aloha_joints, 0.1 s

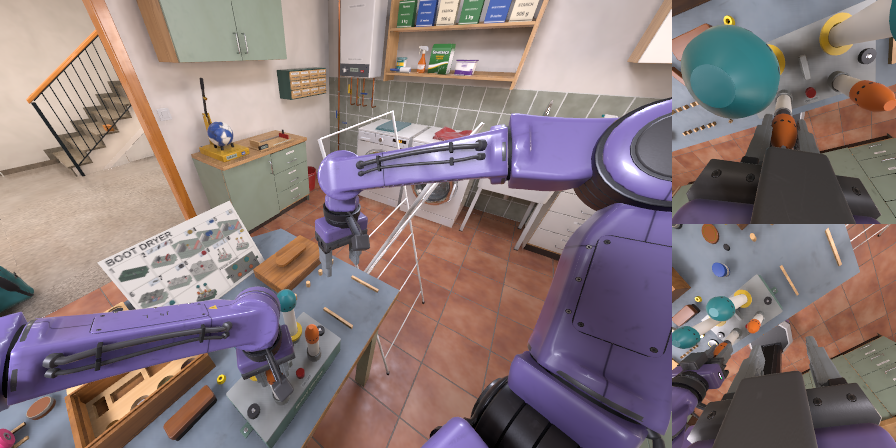R joints 166 34 23 113 -15 -84 57, 437 -240 363, 0 0 -100, 0 -100 0, 61. L joints 117 9 64 108 -48 -75 102, 372 -38 197, 0 0 -100, -12 -99 0, 33. Torso joints 812. Base. Camera 126 -45 743, 69 -41 -59, -50 -86 0
[2.042, 0.152, 1.117, 1.888, -0.835, -1.303, 1.785, 0.35, 2.899, 0.598, 0.396, 1.979, -0.263, -1.466, 1.003, 0.64, 0.812, 0.000, 0.000, 0.000]

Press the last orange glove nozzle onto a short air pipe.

[2.032, 0.147, 1.108, 1.885, -0.851, -1.292, 1.783, 0.00, 2.899, 0.599, 0.396, 1.979, -0.263, -1.466, 1.003, 0.64, 0.812, 0.000, 0.000, 0.000]
